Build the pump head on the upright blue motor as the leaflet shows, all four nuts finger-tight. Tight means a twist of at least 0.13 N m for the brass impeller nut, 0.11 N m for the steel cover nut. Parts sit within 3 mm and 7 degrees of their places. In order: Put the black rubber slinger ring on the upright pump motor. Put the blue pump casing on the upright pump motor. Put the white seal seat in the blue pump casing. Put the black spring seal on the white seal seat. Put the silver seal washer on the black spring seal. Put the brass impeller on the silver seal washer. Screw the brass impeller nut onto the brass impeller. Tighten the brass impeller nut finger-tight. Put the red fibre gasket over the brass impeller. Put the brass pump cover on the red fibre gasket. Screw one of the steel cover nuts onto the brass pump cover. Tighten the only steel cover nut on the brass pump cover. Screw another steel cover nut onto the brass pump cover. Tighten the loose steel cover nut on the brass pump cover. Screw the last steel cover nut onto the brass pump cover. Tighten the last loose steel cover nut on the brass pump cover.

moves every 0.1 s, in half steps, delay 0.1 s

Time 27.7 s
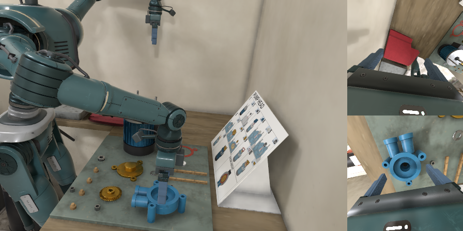C522 R503618403499600500508500600106e445534366 L480542585500600500509500400110e406488601

R500548500
R500538500
R500524500
R500512500
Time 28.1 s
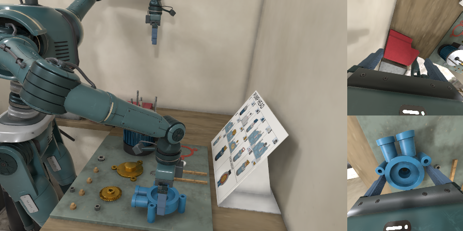C522 R504627403499600500508500600106e447538368 L480542585500600500509500400110e406488601

hold
hold
hold
R500498500500500500478
hold
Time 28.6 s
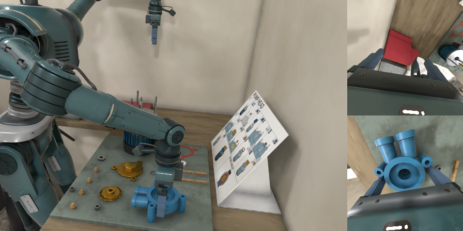C522 R503628403499600500508500600106e447539368 L480542585500600500509500400110e406488601

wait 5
R501500502500500500490
hold
hold
hold
hold
R501480504
